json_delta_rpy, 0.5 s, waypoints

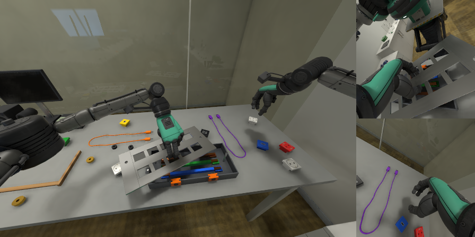R 629 -297 989, 1 1 -100, 100 0 1, 33, tips 15 23 125, 24 71 125, 7 71 125, -10 40 66, -21 39 60. L 437 76 910, -3 -1 -100, 82 57 -3, 27, tips 15 -27 124, 23 -69 125, 6 -69 125, -10 -43 56, -22 -42 51. Base. Head 5 29. Camera 160 9 1281, 79 8 -61, 9 -100 -1

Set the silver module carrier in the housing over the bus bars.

{"right": {"position": {"x": -0.6, "y": -0.1, "z": 0.4}, "rotation": {"roll": 0.1, "pitch": 0.0, "yaw": 0.0}, "thumb": {"thumb_x": 0.1, "thumb_y": -0.1, "thumb_z": 0.0}, "index": {"index_x": 0.0, "index_y": 0.5, "index_z": -0.3}, "middle": {"middle_x": 0.0, "middle_y": 0.1, "middle_z": 0.0}, "ring": {"ring_x": -0.1, "ring_y": -0.2, "ring_z": -0.4}, "little": {"little_x": 0.2, "little_y": 0.0, "little_z": 0.1}}, "left": {"position": {"x": 9.7, "y": -85.3, "z": -22.6}, "rotation": {"roll": 0.1, "pitch": -0.1, "yaw": -23.5}, "grip": 0.13, "thumb": {"thumb_x": 3.9, "thumb_y": -27.0, "thumb_z": -9.0}, "index": {"index_x": -1.4, "index_y": 13.4, "index_z": -3.5}, "middle": {"middle_x": -0.4, "middle_y": 12.9, "middle_z": -5.4}, "ring": {"ring_x": -0.4, "ring_y": 0.5, "ring_z": -0.2}, "little": {"little_x": 0.4, "little_y": 0.0, "little_z": -0.1}}, "base": {"forward": 0.1, "left": -0.2, "turn_left": 0.0}}
